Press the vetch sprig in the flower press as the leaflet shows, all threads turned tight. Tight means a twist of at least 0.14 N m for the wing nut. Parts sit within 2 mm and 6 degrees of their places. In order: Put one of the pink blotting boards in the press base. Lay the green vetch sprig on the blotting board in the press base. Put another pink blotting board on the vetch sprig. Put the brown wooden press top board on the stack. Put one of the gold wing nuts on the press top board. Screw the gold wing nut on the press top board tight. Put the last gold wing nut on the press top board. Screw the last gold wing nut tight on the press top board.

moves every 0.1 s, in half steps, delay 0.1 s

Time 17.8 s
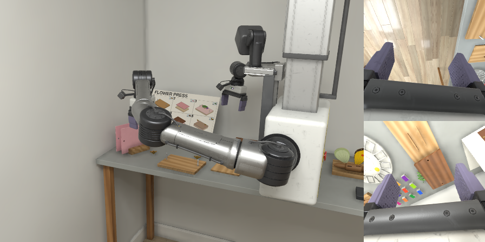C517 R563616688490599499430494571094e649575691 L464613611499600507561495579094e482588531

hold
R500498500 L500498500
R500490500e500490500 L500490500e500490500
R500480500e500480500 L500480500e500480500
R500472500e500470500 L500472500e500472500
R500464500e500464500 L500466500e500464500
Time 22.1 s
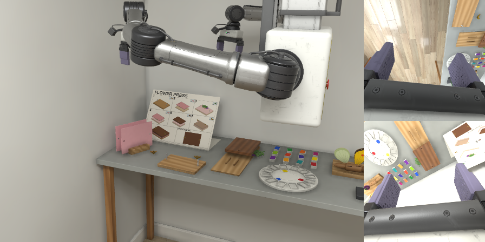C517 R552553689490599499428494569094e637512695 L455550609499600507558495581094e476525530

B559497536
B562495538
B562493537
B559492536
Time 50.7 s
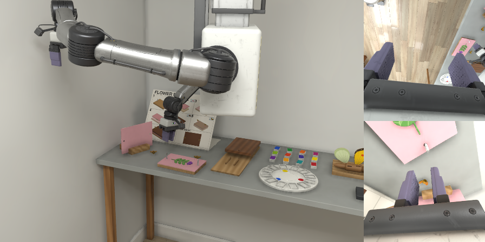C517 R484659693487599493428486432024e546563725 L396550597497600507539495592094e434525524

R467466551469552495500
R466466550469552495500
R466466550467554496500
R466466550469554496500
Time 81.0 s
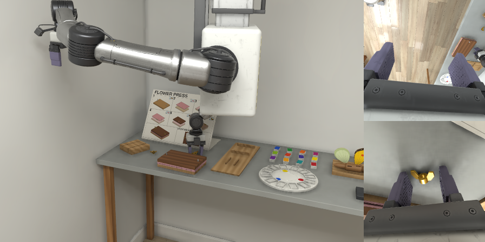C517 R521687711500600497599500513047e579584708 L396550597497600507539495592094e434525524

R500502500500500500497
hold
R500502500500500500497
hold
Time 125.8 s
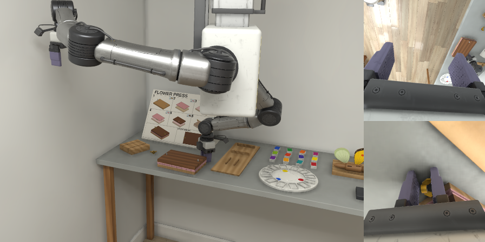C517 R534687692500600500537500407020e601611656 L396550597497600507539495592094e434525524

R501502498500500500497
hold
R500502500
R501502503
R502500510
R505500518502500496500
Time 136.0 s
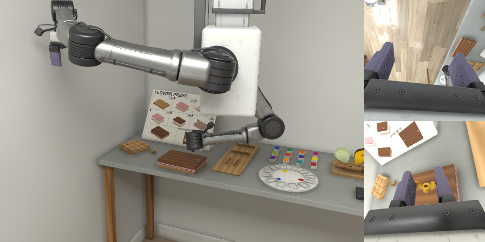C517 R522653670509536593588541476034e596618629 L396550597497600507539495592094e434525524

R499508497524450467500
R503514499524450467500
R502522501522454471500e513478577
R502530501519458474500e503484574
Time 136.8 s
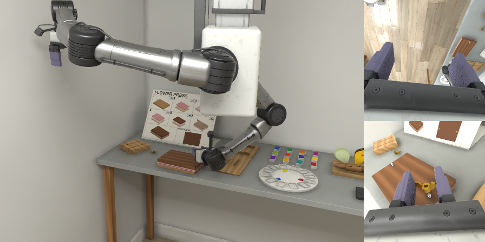C517 R522665669461513591592500540034e602611653 L396550597497600507539495592094e434525524

R500518500
R500506500500500500500
hold
hold
hold
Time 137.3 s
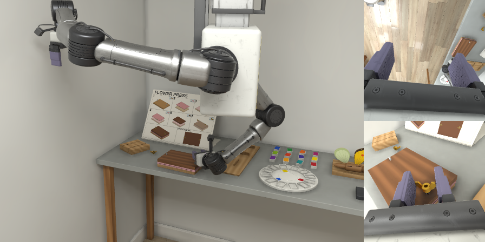C517 R522668669459513590591500541034e600612653 L396550597497600507539495592094e434525524

R500500500499500502500
R499500502499502506500
R499502502
R498506499
R500508500
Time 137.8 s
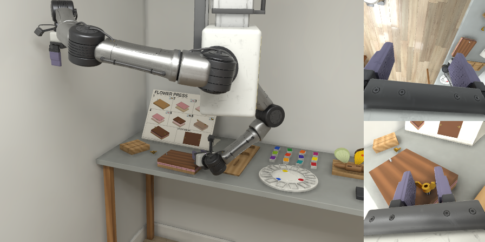C517 R522668669460512591592502540034e600613653 L396550597497600507539495592094e434525524

R500510500
hold
hold
R500502500
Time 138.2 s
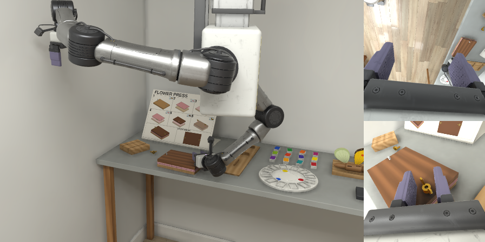C517 R522670669460512591592502540032e599613652 L396550597497600507539495592094e434525524

hold
R500500500
hold
R500500500500500500518
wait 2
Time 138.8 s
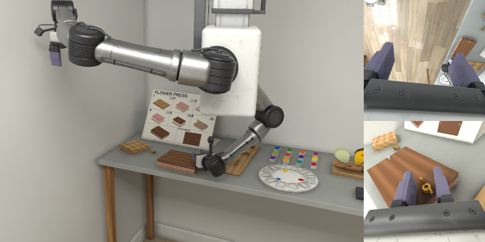C517 R522670669460512591592502540032e599613652 L396550597497600507539495592094e434525524

hold
hold
hold
R500494500
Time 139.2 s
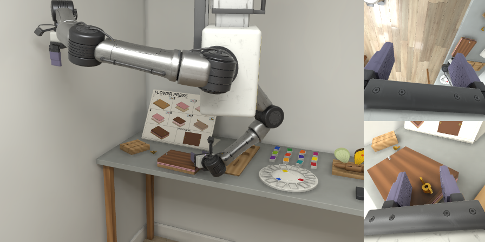C517 R522670669460512591592502540050e599613652 L396550597497600507539495592094e434525524

R500478500
R500466500498496495500
R500468500493490486500
R497478501489482477500
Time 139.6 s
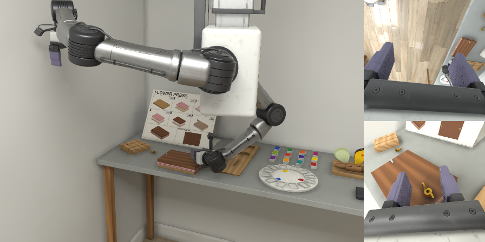C517 R522666669459514590591501541050e601611653 L396550597497600507539495592094e434525524

R496490500484474468500
R496498500480468462500
R496502500477466459500
R496504498476464456500e495454586
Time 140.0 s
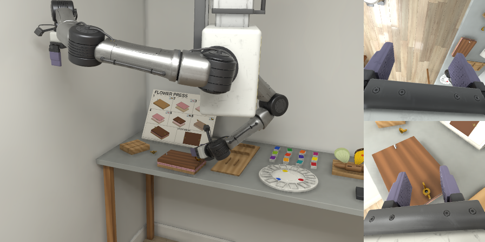C517 R521663669449534579581487557050e605603664 L396550597497600507539495592094e434525524

R497506496476464456500
R499506497476464456500
R501506498477464454500
R501504498477464454500
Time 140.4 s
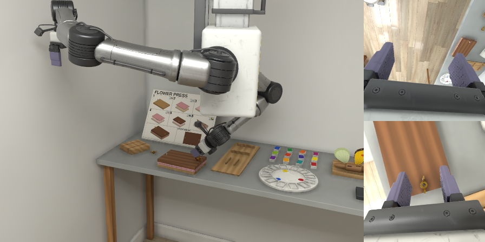C517 R520664668448567553552476582050e603593683 L396550597497600507539495592094e434525524

R502504496475464455500
R504504497475464455500
R505502498477466454500
R505502498477466454500
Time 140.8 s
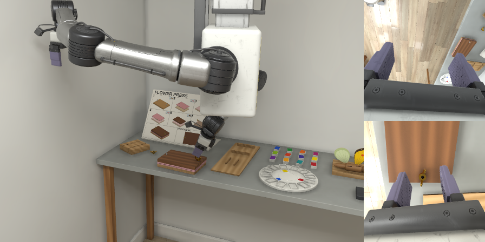C517 R521665668464590527519479596050e589583704 L396550597497600507539495592094e434525524

R505504498478468457500
R504504500480470462500
R504506500482476467500
R504508500485482475500
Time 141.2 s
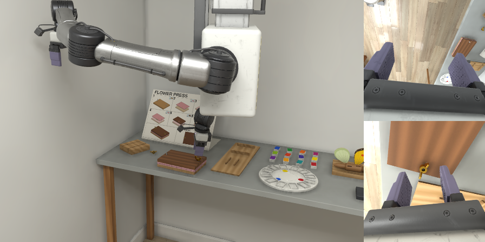C517 R522666667489599506491493599050e570575717 L396550597497600507539495592094e434525524

R503512499490488484500
R501514498495494491500
R501508498
hold
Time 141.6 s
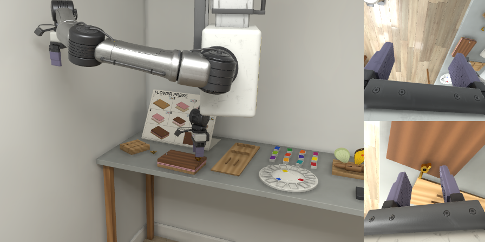C517 R522668667500600500483500599050e565574719 L396550597497600507539495592094e434525524

R499500502500500500500
hold
hold
R502502501500510500478
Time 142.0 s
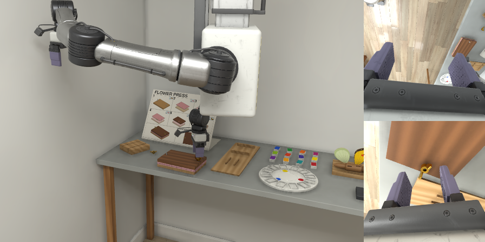C517 R522668667500600500483500599050e565575719 L396550597497600507539495592094e434525524

R502502501500522500500
R500504500500536500500
R500504500501548498500e524514487
R500506500501556498500
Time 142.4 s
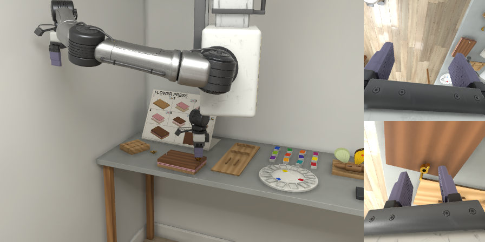C517 R522669667500600500503500600041e567575718 L396550597497600507539495592094e434525524

R500506500500560500500
R500506500500558500500
R502506501500550500500e532520478
R500506500502540501500
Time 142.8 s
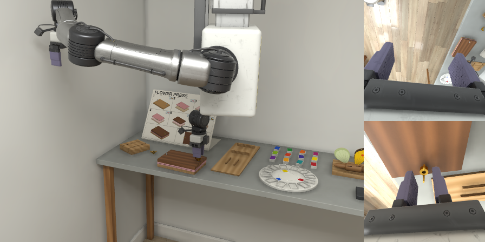C517 R522670667500600500545500589028e572579714 L396550597497600507539495592094e434525524

R500508500502530501500
R500516500500516500500
R500524500500504500489
R501522498
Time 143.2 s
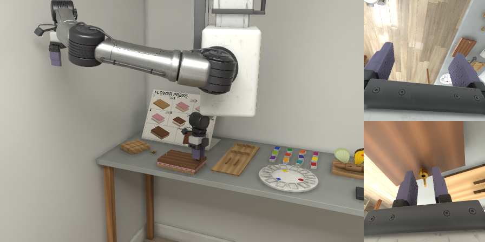C517 R523673668500600500561500579028e577583710 L396550597497600507539495592094e434525524

R500516500500506500500
R500508500500546500500
R498504499500588500500e553532448
R501502498500608500500
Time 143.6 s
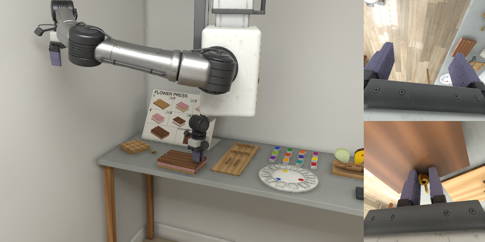C517 R522676668500600500577500563017e580586707 L396550597497600507539495592094e434525524

R500500500500610500500e566546416
R500500500501610498497
R500500500501610498500e553552397
R500500500502610501500
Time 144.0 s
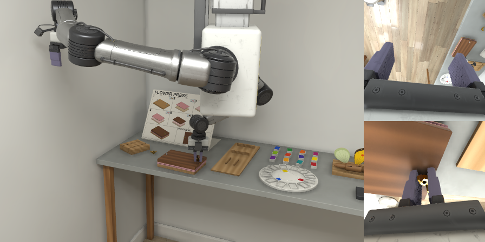C517 R522676668501600500599499485014e594596690 L396550597497600507539495592094e434525524

R500500500502610501500
R500500500500610500500e521552380
R498500499500596500528
R498500499500516500500
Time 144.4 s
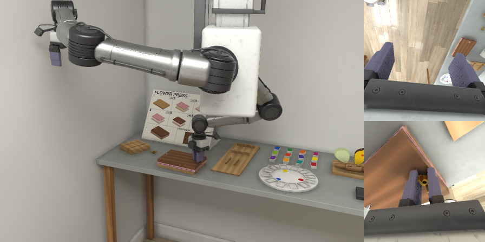C517 R523676668500600500556500417015e601607665 L396550597497600507539495592094e434525524

R498500499502428501500
R500500504502386501500e482450624
R500500500500378500500
R501500498498380499500e456444618
